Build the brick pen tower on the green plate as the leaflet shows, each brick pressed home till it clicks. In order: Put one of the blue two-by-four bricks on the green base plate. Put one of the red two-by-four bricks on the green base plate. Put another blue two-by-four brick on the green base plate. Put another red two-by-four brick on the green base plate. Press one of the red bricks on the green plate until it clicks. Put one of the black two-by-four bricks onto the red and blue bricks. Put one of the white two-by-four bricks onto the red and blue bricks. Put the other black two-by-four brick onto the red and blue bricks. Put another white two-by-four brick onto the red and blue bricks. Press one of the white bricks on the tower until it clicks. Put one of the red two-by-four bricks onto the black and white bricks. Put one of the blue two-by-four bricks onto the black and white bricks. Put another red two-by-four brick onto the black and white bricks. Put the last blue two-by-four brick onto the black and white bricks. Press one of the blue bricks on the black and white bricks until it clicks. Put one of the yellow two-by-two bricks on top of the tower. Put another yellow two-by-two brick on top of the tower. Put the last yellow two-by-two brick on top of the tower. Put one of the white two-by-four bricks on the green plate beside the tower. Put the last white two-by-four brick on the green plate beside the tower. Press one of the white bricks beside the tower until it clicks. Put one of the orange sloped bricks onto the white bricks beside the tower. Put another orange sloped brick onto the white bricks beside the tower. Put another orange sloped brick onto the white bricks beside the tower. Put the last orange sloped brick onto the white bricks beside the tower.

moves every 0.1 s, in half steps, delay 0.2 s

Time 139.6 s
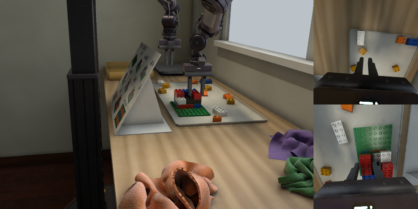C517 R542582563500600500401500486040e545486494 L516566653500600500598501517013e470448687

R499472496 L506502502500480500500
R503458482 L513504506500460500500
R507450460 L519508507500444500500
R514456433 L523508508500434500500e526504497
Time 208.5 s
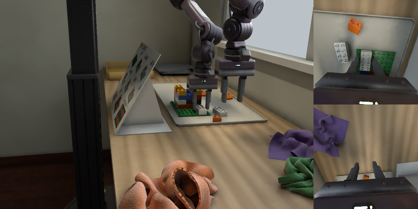C517 R559566483500600500401500486040e518456436 L544590542500600499401500487040e527484605

L542466507500490500500
L558484508500486500500
L560498508500486500500
L550508508500488500500
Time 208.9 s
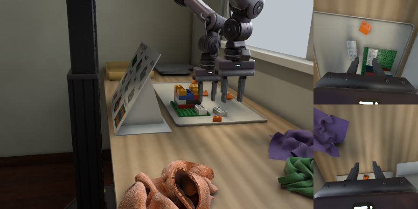C517 R559566483500600500401500486040e518456436 L552583543500600500402500481042e529480607

L529512506500492500500
L513510504501496498500
L503506503501498498500
hold
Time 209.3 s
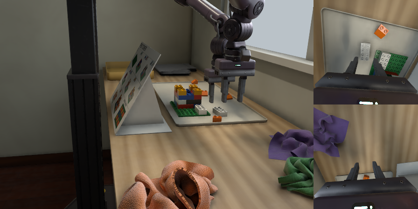C517 R559566483500600500401500486040e518456436 L561584544500600500404500473045e529479602

hold
hold
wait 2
Le488518499
L498498501e481532503
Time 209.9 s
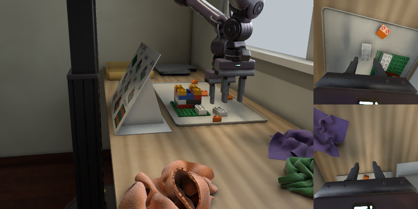C517 R559566483500600500401500486040e518456436 L562585545500600500404500473045e529480601

Le479534502
Le479532500
Le477530500
Le476528497
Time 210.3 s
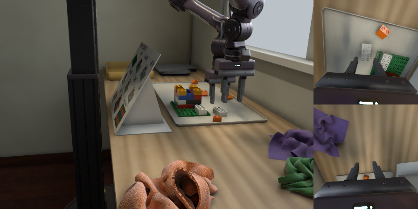C517 R559566483500600500401500486040e518456436 L562585544500600500404500473045e525485602

Le476528497
Le476528497
Le474528497
Le472526494
